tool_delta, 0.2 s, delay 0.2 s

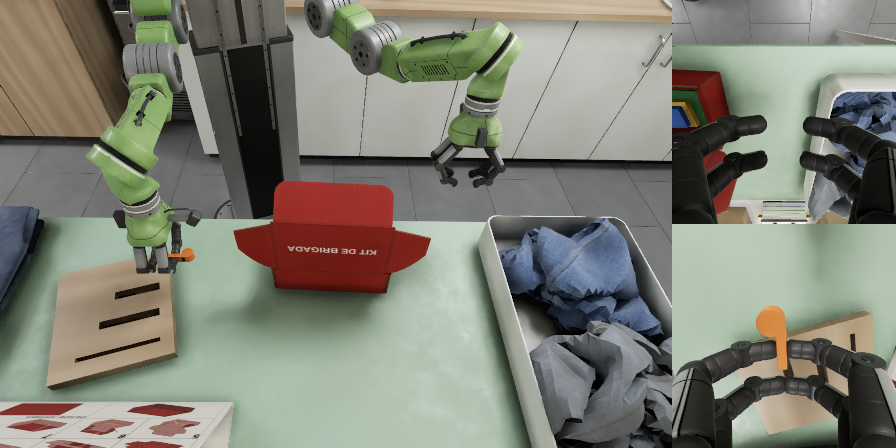R -310 681 445, -2 100 -8, 6 -8 -100, 3, tips 18 -11 130, 18 8 130, -18 6 129, -18 -6 129. L 271 601 595, 0 97 -24, 100 0 -2, 30, tips 18 23 131, 18 -23 130, -18 -23 130, -18 23 131. Base. Camera 1590, 2 78 62, 100 -3 0

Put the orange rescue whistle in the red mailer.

R610432493495501510497t500506497i500491495m500493496r500507496 L502500499500500500501t500499500i500500500m500500500r500499500 B500500500
